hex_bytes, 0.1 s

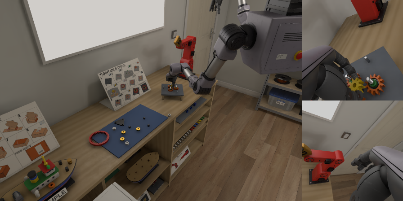R 462 247 1570, 0 100 0, -18 0 98, 96, tips 15 -12 123, 26 105 124, 5 106 125, -16 106 122, -40 102 103. L 178 792 1456, 0 100 0, 12 0 -99, 10, tips 16 -28 124, 22 -63 125, 5 -45 63, -12 -43 56, -28 -41 51. Base. Camera 891, 0 54 84, 100 0 0

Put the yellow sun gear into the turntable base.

800800800800800800000800800800800800800800800800800800800800800800801802817800800800FFF800800800800800800800800800800800800800800800800800800
